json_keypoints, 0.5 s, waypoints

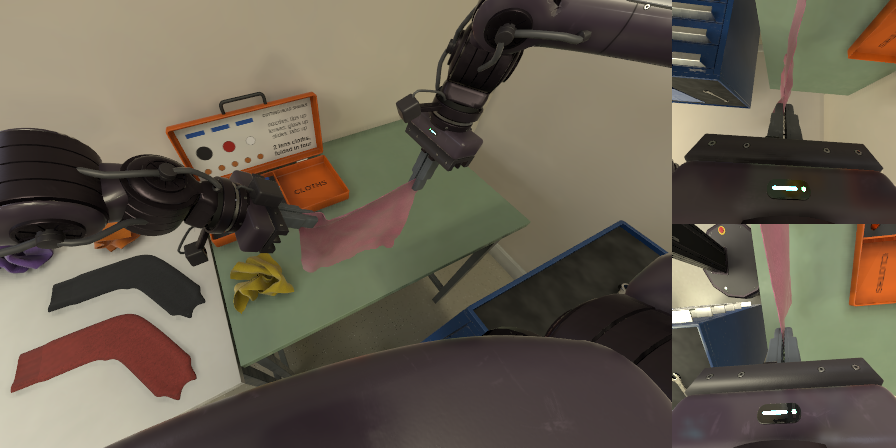R 413 -260 295, -3 17 -98, 98 18 0, 2. L 379 -45 304, 13 -75 -64, 98 18 0, 2. Base. Head -16 54. Camera 126 -20 641, 56 -16 -82, -27 -96 0
{"right": {"points": [416.9, -281.4, 412.9, 402.7, -262.4, 294.8, 424.2, -258.4, 294.9]}, "left": {"points": [362.8, 45.5, 380.8, 389.7, -42.9, 303.5, 368.1, -46.8, 303.6]}, "base": [0.0, 0.0, 0.000], "head": [-0.278, 0.949]}

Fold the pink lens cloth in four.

{"right": {"points": [372.1, -293.7, 377.5, 358.3, -274.4, 259.4, 378.4, -270.7, 259.4]}, "left": {"points": [314.4, 38.2, 340.2, 340.3, -50.5, 262.9, 320.6, -54.0, 262.9]}, "head": [-0.280, 0.949]}
